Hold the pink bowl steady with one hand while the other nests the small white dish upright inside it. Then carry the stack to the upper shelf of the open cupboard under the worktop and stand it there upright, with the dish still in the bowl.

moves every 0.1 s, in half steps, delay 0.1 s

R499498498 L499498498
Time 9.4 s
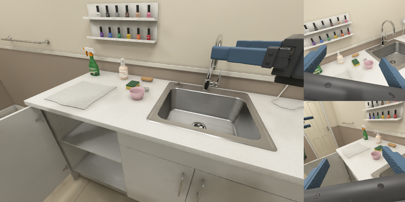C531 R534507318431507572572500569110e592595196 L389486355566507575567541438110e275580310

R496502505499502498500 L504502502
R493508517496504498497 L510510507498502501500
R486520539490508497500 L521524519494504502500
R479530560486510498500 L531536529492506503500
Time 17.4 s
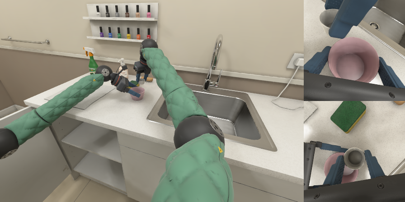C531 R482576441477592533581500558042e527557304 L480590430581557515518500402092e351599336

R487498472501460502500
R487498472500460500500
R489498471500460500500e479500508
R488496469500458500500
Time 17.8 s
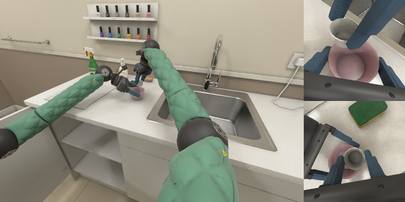C531 R480577436468591525562500579042e528558303 L480590430581557515518500402092e351599336

R489498471500462500500
R493498476500466500500
R495498479500470500500
R496496483500478500500
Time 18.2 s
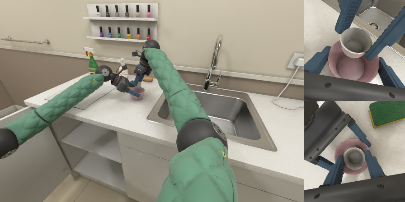C531 R477577431463592516538499593042e528558303 L480590430581557515518500402092e351599336

R496494488500488500500
R500496493498496501500
hold
hold
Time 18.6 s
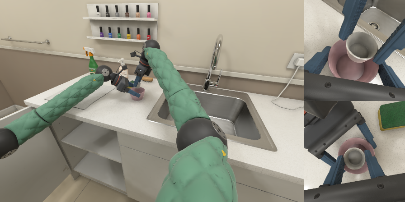C531 R477577429462592511528500596042e528558303 L480590430581557515518500402092e351599336

hold
R499508496502500499505
R498524497
R496544498
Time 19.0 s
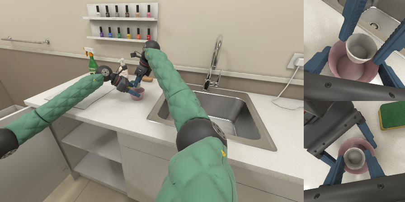C531 R476578429462592511528500596042e528558303 L480590430581557515518500402092e351599336

R496554501
R494554499
R496548498
R496536498
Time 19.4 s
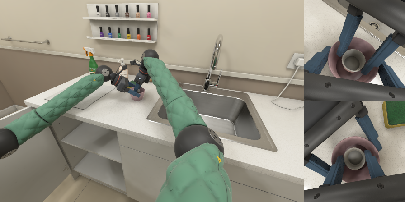C531 R475590429462592511528500596042e527563302 L480590430581557515518500402092e351599336

R499522498e470510509
R498510497
R499502496
R500498497
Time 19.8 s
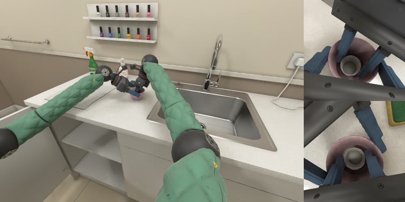C531 R475594430462592512528500596043e526566301 L480590430581557515518500402092e351599336

hold
R500498497500498500510
R500498497500498500503
R502496496500500500500
R504482495
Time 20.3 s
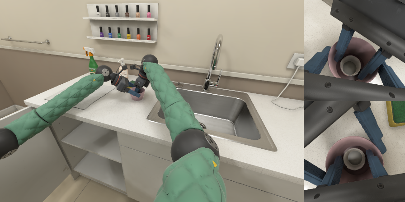C531 R475594430462592511527500596047e525566302 L480590429581557515518500402092e351599336

R505466497
R507442495
R510430493
R518412487501500502500
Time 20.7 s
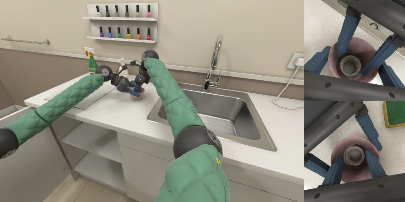C531 R476587429462592511527500596045e526564302 L480590430581557515518500402092e351599336

R529406479502502506512
R544416466506508515500
R556428455509512526523e556528465
R568442447511514532500e561552451
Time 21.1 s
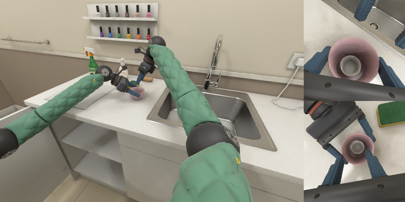C531 R482570425456589515531499595045e534559300 L480590429581557515518500402092e351599336

R570444443511516532531e559554448
R563450447510514527500e551546451
R555456453507512524534e540536459
R543466464507508520500e525528470 L499496498
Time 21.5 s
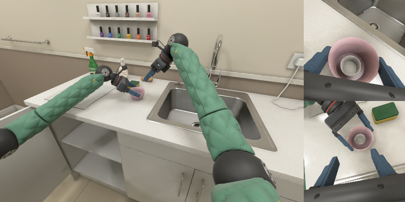C531 R495559414441577527541499591077e548570288 L480590429581557515518500402092e351599336

R531476475505506514500
R512486486
hold
hold
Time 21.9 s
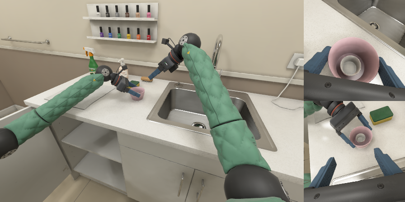C531 R501555410437571531544500590079e554574282 L480590430581557515518500402092e351599336

hold
R500498497
L499494496501500502505
R500496497 L496484488
L494470477
L486452460500498500500
